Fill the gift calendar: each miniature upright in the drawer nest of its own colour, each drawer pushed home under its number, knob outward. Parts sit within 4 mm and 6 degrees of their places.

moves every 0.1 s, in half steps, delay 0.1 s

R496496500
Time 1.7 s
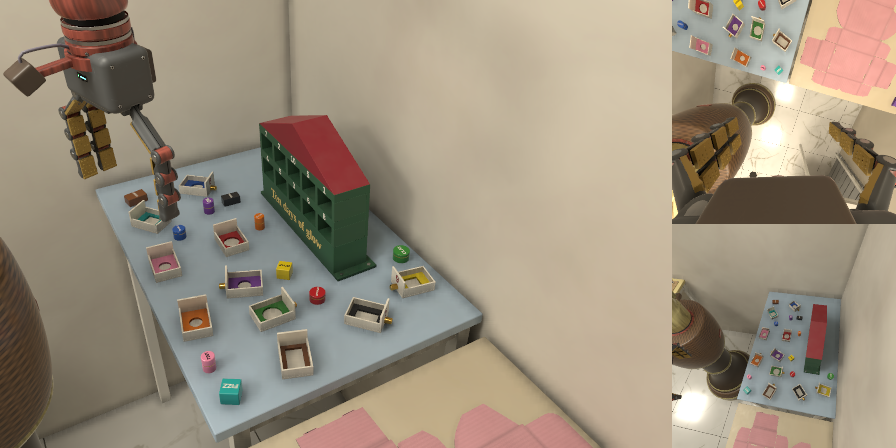C536 R443598402499600500574501433132e349492426

B503500500
B511500500
B521500500
B529500500
B534500500
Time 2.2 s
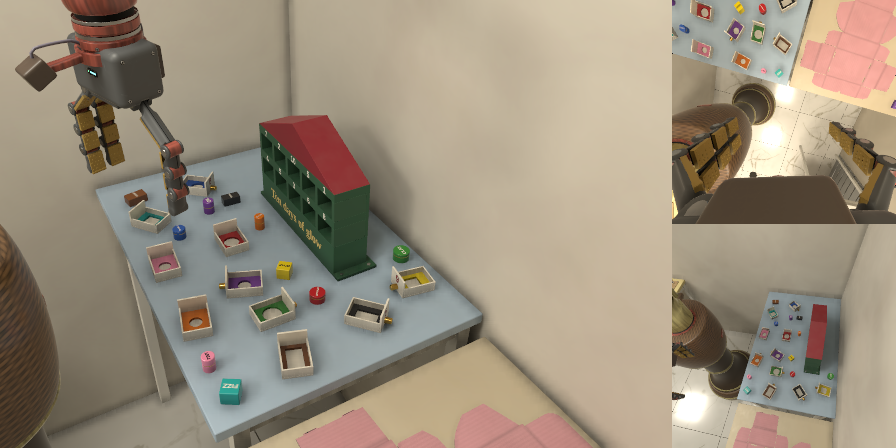C536 R446598405500600501574501433132e352492430

B536500500
R497498501 B533500500
B527500500
B519500500
hold
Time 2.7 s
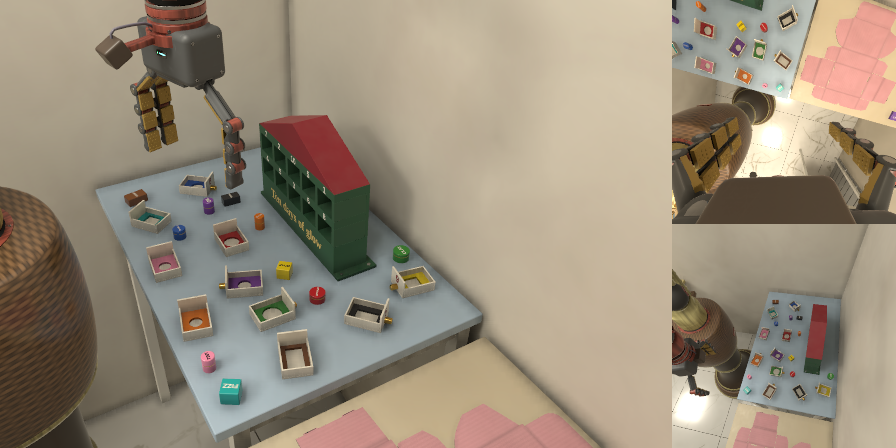C536 R459599419499600500574501433132e364492443

hold
hold
hold
hold
R500498504
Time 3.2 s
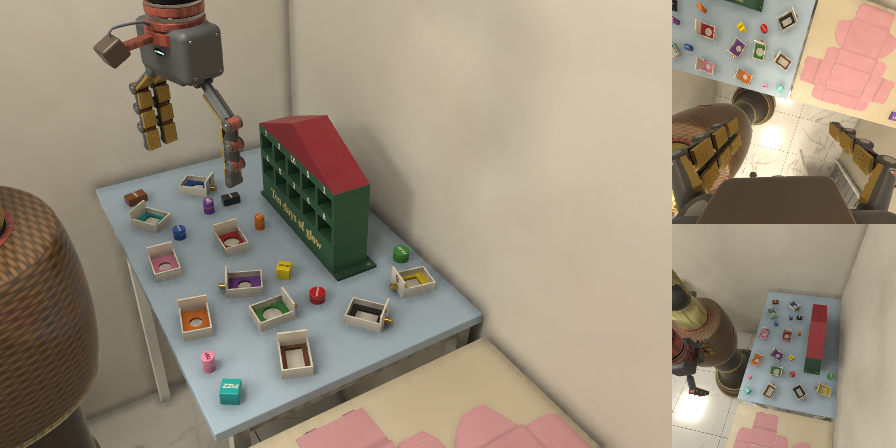C536 R459598419499600500574501433132e365492444

R497502501
R495508497e500512500
R495518497e500524500
R494526499e500534500
R496534500e502538501
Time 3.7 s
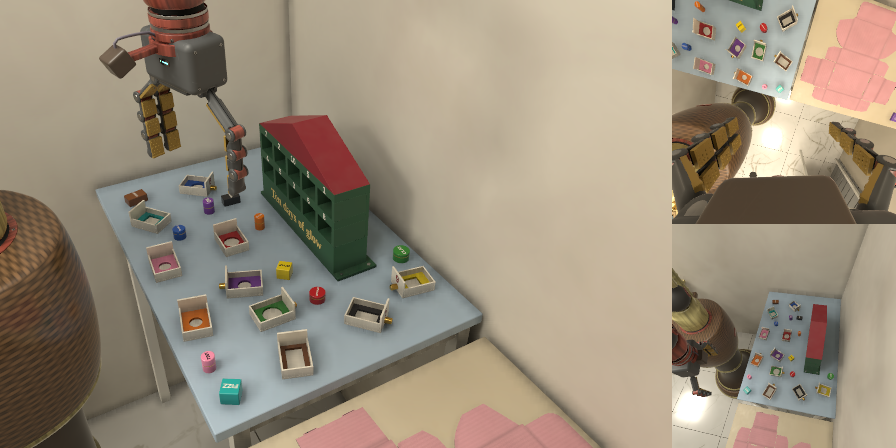C536 R459602419499600500574501433132e365494444

R497542501e504542500
R497550501e505544498
R497548501e504544500
R496540500e503542499
R496536500e500540500
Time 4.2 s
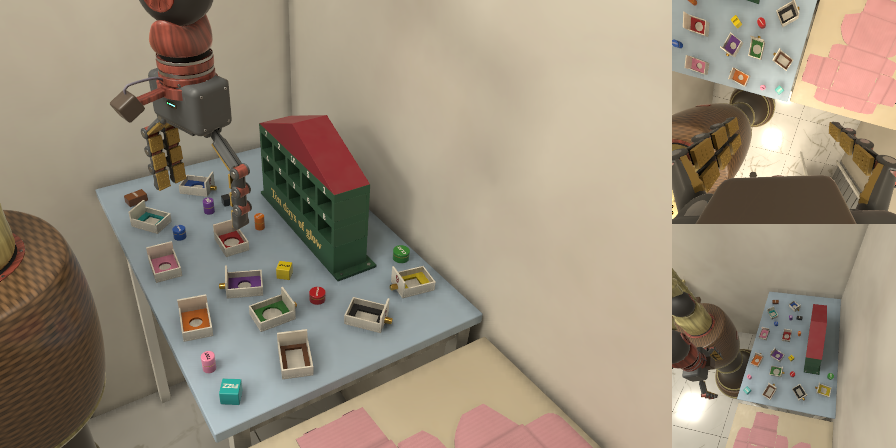C536 R459616419499600500574501433132e366508444

R496536500e500540500
R496536500e502542501
R496538500e503542499
R496540500e503542499
R498538499e503542499
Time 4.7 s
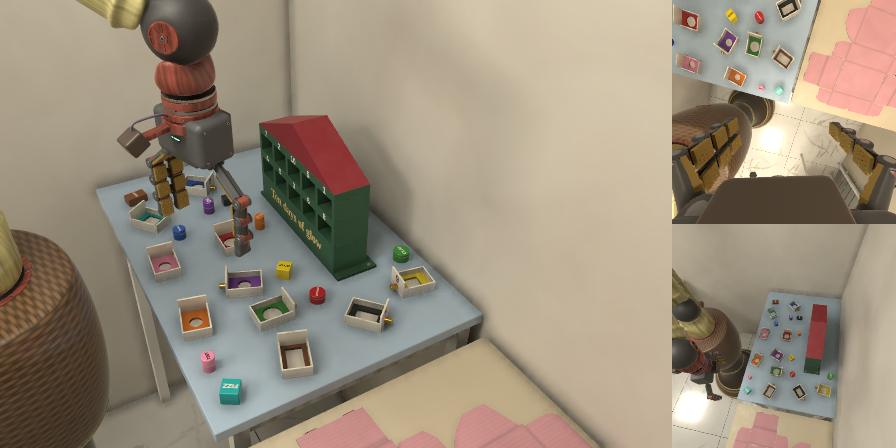C536 R459627419499600500574501433132e366519444

R498538499e503542499
R496538500e500542500
R496540500e500542500
R496536500e500542500
R497538501e503542499
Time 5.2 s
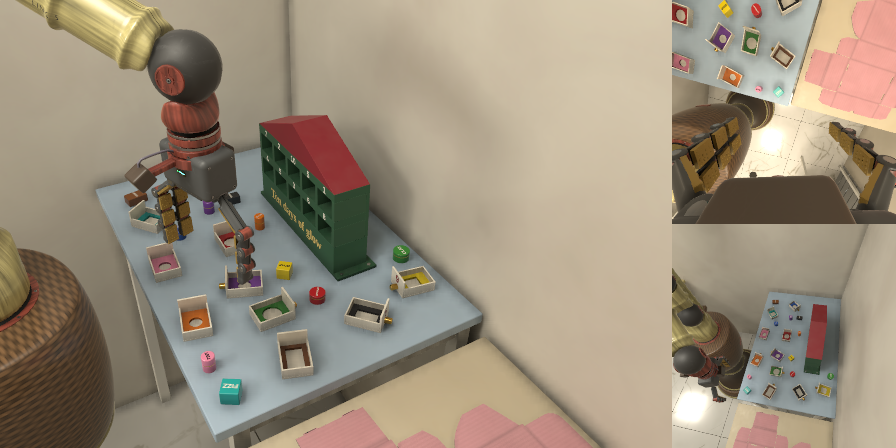C536 R459638419499600500574501433132e366530444

R497536501e502540501
R497538501e503540499
R497536498e503540499
R496534500e500540500
R496536500e500540500
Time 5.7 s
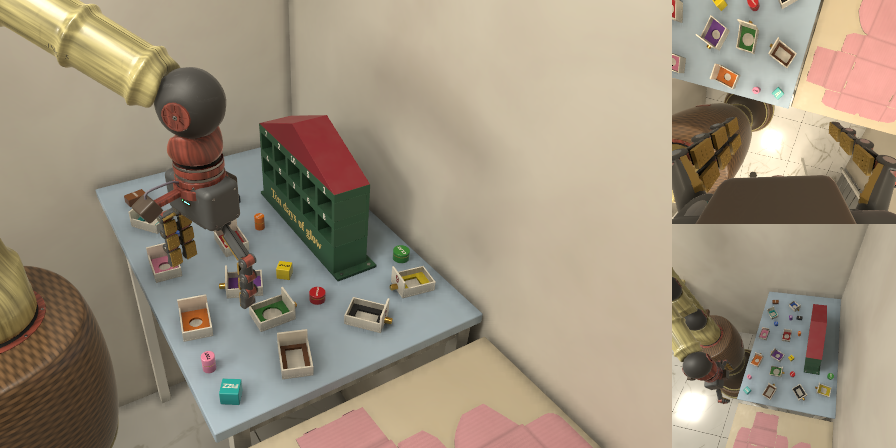C536 R459649419499600500574501433132e366541444

R497536501e502540501
R498536499e503540499
R498536499e503540499
R496536500e500540500
R496536500e500540500
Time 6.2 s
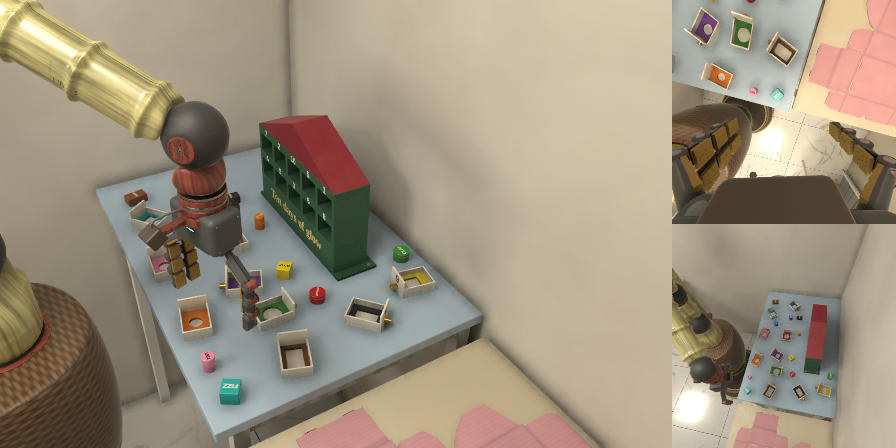C536 R459660419499600500574501433132e366552444

R497530501e500540500
R497522501e497536501
R497512501e499524502
hold
R498498499
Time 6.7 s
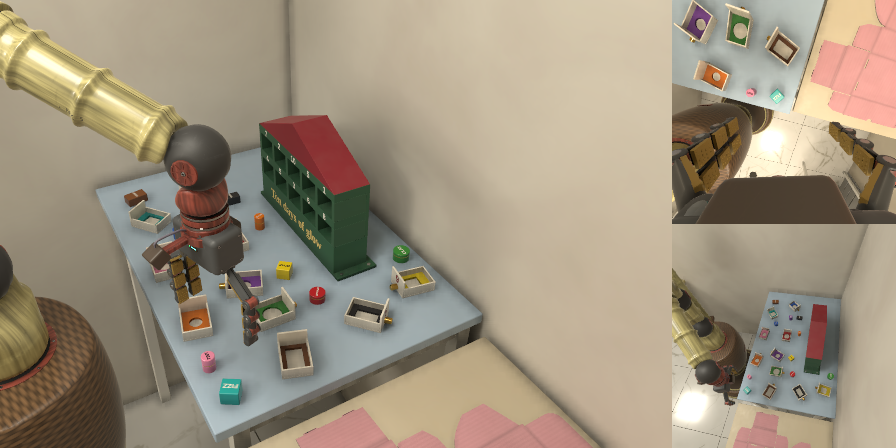C536 R459666419499600500574501433132e365559444

hold
hold
hold
R496532502500508500460
R495566504500518500460
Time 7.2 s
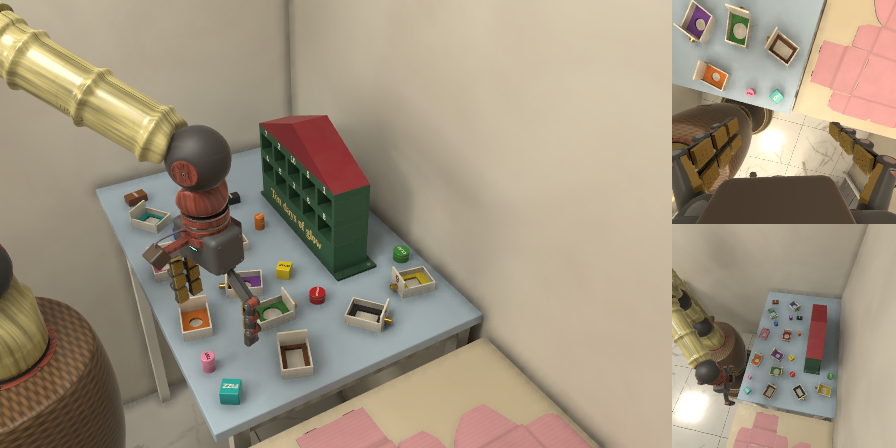C536 R459666419500600500573500432132e365559444

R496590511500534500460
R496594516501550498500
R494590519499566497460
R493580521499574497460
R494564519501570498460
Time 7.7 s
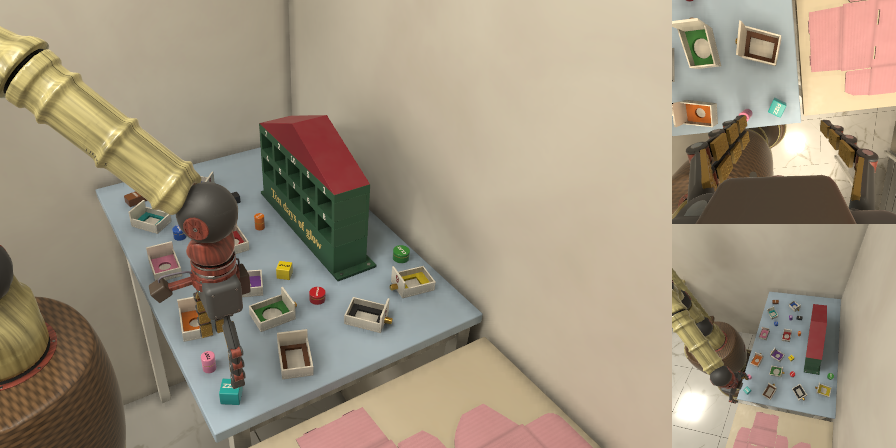C536 R458693424500600500530500404103e375563442

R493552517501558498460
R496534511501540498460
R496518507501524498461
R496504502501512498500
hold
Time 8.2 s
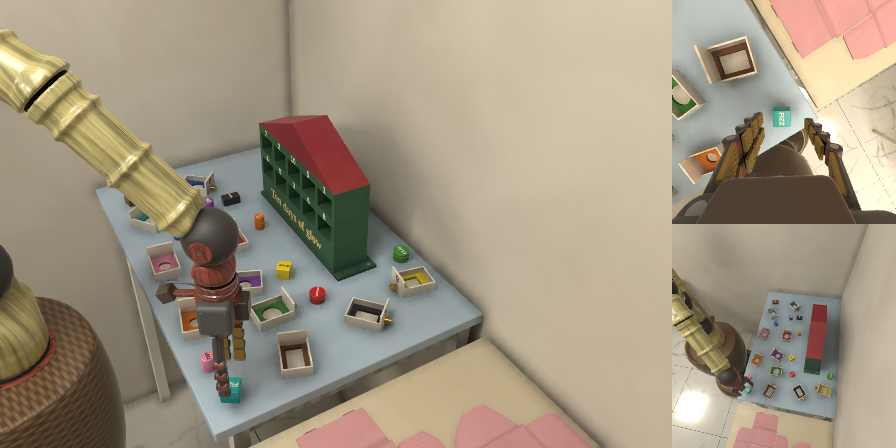C536 R458702426500600500495500400057e379565442

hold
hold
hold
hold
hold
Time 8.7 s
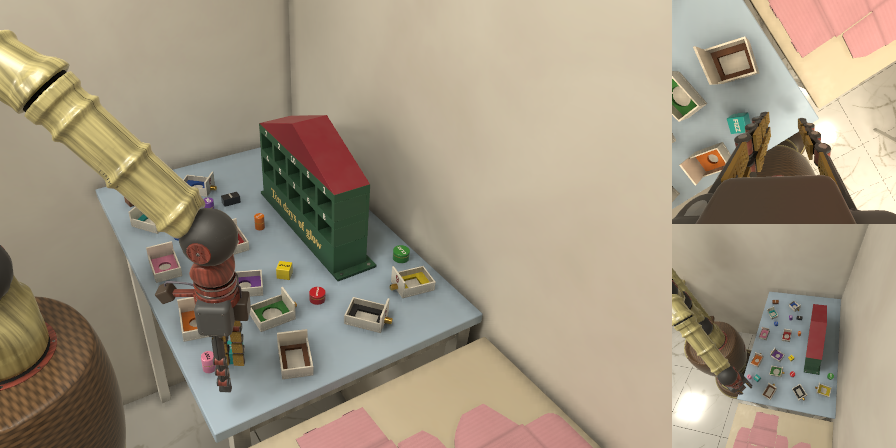C536 R458702426500600500495500400046e379565442

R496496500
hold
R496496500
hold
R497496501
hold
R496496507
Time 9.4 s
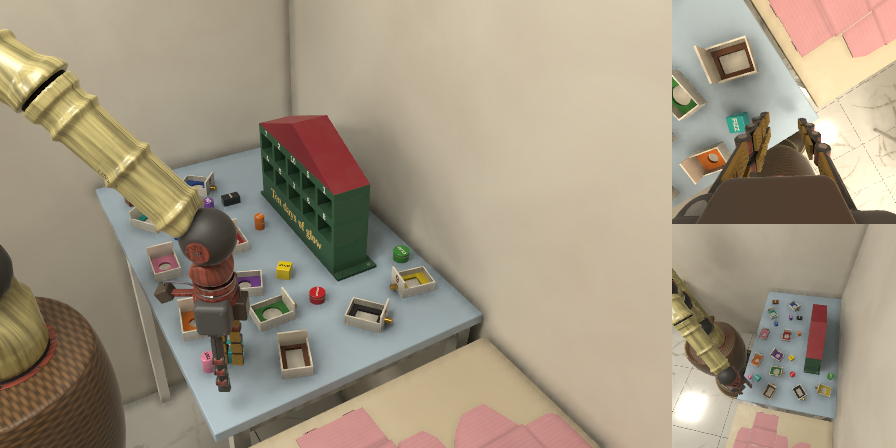C536 R458701426500600500495500400046e379565442

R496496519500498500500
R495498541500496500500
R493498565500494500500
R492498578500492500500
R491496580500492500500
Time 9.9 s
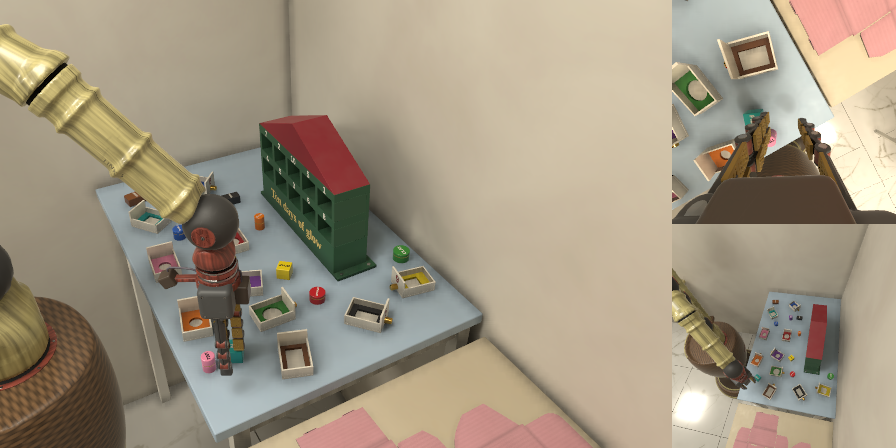C536 R457701439500600500500500400046e377564446

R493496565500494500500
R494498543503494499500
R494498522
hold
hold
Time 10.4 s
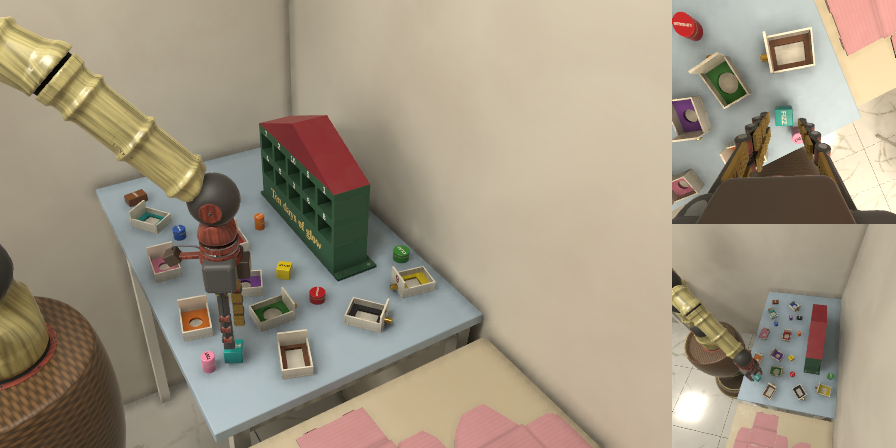C536 R456702450500600500504500400046e376564448

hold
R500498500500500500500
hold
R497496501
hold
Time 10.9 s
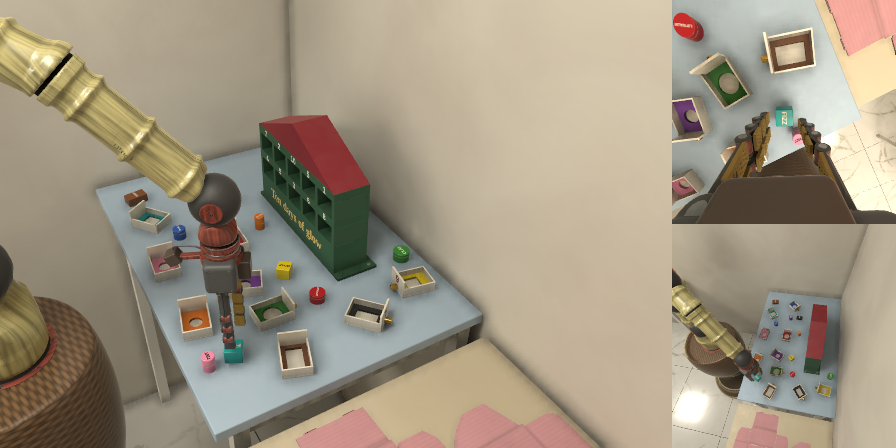C536 R456702450500600500504500400046e377564448

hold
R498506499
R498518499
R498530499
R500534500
